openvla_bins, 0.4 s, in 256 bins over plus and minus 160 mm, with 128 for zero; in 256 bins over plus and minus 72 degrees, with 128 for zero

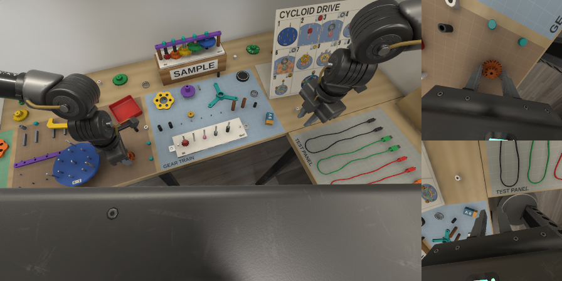R 296 -68 596, 0 42 91, 41 83 -38, 24. L -289 53 648, -1 42 91, 47 80 -37, 41. Base. Camera 633, 0 -42 -91

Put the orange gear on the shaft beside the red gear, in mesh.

128 128 128 128 128 128 55 128 128 129 128 128 128 1 128 128 128
